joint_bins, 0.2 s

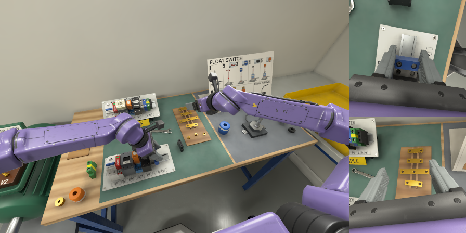R joints 120 75 63 128 43 61 38, 553 -246 179, 75 15 -64, 20 -98 0, 78. L joints 104 29 71 110 88 60 -31, 429 -36 63, 0 -41 -91, -100 0 -1, 43. Torso joints 718. Base. Camera 127 -22 585, 67 -19 -72, -27 -96 0

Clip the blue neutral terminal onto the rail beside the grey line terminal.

128 127 128 128 128 128 128 211 126 128 127 128 127 126 128 89 128 128 128 128
